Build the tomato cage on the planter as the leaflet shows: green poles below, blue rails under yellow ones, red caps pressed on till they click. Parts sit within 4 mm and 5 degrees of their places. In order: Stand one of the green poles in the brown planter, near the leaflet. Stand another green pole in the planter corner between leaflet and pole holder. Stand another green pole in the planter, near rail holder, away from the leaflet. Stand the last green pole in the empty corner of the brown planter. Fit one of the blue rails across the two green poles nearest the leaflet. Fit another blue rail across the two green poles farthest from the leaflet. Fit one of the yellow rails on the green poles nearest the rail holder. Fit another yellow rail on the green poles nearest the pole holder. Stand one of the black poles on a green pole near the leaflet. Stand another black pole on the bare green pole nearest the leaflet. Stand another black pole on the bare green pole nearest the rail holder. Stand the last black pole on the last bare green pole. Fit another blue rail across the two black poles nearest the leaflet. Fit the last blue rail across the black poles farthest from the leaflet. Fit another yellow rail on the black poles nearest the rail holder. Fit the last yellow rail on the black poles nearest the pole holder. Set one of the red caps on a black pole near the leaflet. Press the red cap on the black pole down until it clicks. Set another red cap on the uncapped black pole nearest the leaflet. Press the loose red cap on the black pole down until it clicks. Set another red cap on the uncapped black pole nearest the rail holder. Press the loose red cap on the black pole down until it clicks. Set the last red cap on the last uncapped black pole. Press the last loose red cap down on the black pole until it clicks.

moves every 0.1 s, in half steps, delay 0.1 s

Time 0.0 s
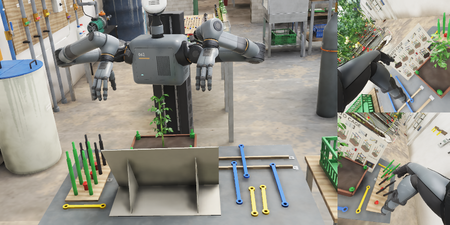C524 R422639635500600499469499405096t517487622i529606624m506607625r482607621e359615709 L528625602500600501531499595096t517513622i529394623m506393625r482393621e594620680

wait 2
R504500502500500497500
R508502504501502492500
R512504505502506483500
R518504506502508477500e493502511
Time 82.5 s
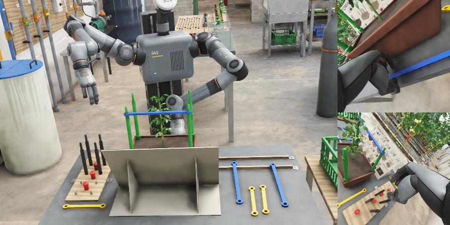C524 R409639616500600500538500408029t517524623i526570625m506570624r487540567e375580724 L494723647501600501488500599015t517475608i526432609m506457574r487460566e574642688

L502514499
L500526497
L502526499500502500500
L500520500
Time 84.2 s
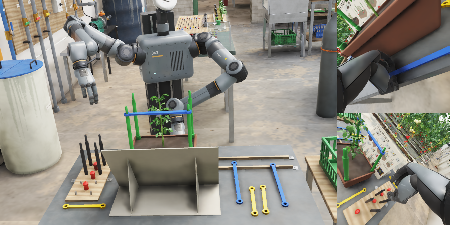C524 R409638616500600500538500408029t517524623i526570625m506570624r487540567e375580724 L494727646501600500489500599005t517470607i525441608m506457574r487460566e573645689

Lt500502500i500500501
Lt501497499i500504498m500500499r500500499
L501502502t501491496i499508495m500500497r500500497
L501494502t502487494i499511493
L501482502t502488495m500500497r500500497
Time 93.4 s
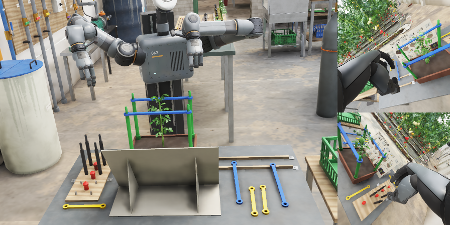C524 R406624631500600500538500408029t517524623i526570625m506570624r487540567e375580740 L520623645497600495489504599014t517475607i526432609m506456575r487460567e598597710

L575450563503504497500
L575450563505504496500
L574450561
L574448561504502499500
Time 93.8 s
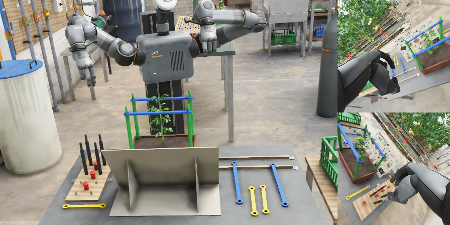C524 R406623631500600500538500408029t517524623i526570625m506570624r487540567e375580739 L537612658499600497492503600014t517475607i526432609m506456575r487460567e606594732

L575448560504504499500
L575450560504504499500
L574450561503504497500
L566454555503502497500
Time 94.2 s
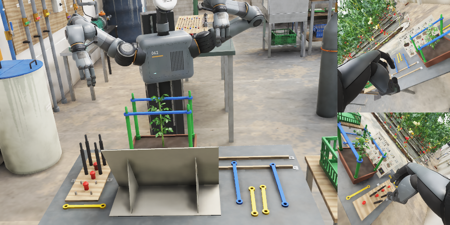C524 R406623631500600500538500408029t517524623i526570625m506570624r487540567e375580739 L553601672499600499495501600014t517475607i526432609m506456575r487460567e607592756

L557460547503502497500
L538472531
L519486513
L504498502
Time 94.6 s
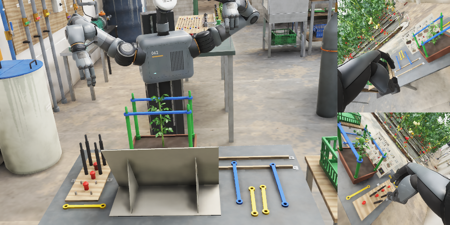C524 R406623631500600500538500408029t517524623i526570625m506570624r487540567e375580739 L564593680500600499496501600014t517475607i526432609m506456575r487460567e604592771

hold
hold
hold
B499500501
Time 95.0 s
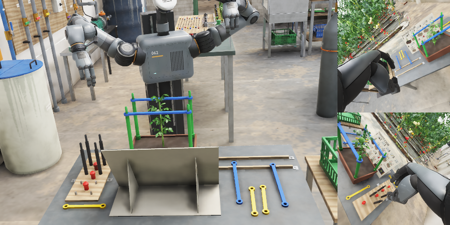C524 R406623631500600500538500408029t517524623i526570625m506570624r487540567e375580739 L564593680500600500496500600014t517475607i526432609m506456575r487460567e604592771

B493500509
B482500525
R501498504 L501498507 B469499544
R503494510 B459498558
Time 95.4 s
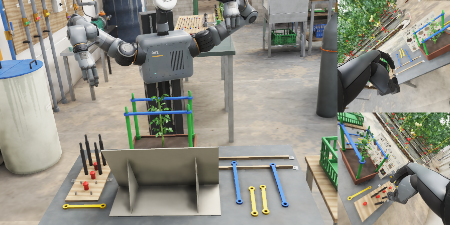C524 R410624631500600501542501409029t517524623i526570625m506570624r487540567e375580740 L566594687500600501492499600014t517475607i526432609m506456575r487460567e603592778

B453497566
B451497567
L499500498 B453497564
B458497556
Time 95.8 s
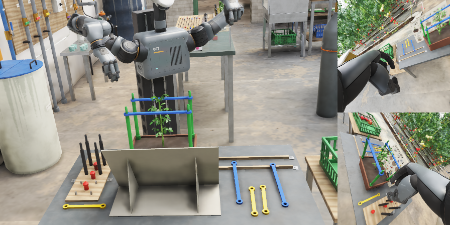C524 R431623641500600500559500419029t517524623i526570625m506570624r487540567e375580738 L573594727500600500472500596014t517475607i526432609m506456575r487460567e592592819

B468498543
L501500494 B479499525
R501504494 L501502492 B493499507
B506499498
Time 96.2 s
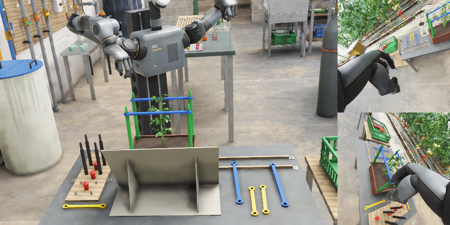C524 R441623648500600500568500427029t517524623i526570625m506570624r487540567e375580738 L572593750500600499461501592014t517475607i526432609m506456575r487460567e578592847

R501504492 L501502489 B519499497
L504502492 B530499498
B540500499
B549500499
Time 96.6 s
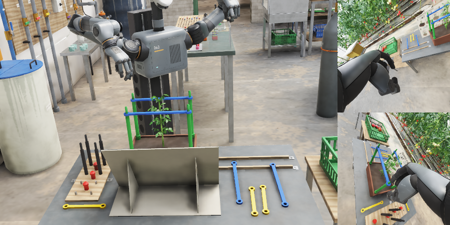C524 R443623640500600500567500425029t517524623i526570625m506570624r487540567e378580734 L576593739501600500463500593014t517475607i526432609m506456575r487460567e583592840

B557500497
B561499495
B564499494
B565499494
